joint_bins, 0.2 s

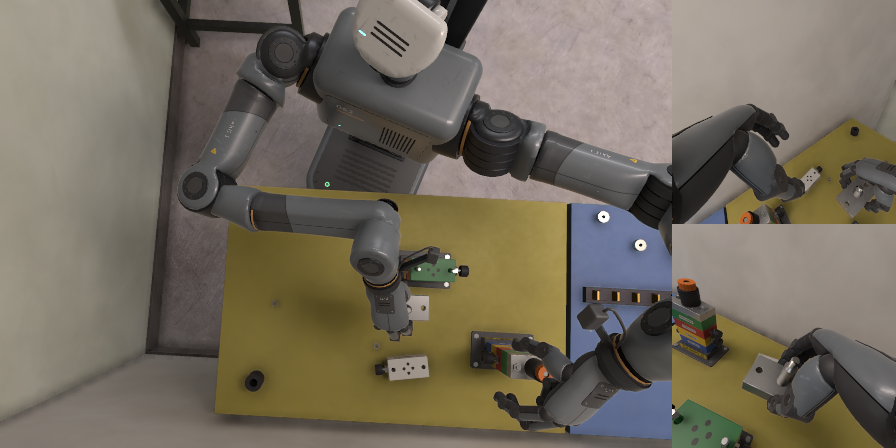R joints 82 26 -57 118 57 -86 87, 436 192 235, -11 29 -95, 93 36 0, 43, tips 17 18 123, 26 77 125, 6 77 124, -14 43 57. L joints 116 110 -75 90 -64 88 -151, 452 331 475, 5 -38 -93, -99 -14 0, 60, tips 17 -8 124, 27 -85 125, 6 -85 125, -13 -40 67. Torso joints 545. Base. Camera 411 36 1126, -8 -4 -100, -40 92 0

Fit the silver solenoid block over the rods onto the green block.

139 116 124 139 127 115 154 74 128 128 128 128 128 128 128 128 128 128 128 128 129 127 129 126 128 129 128 160 128 128 128 128 128 128 128 128 128 128 128 128 126 128 128 128
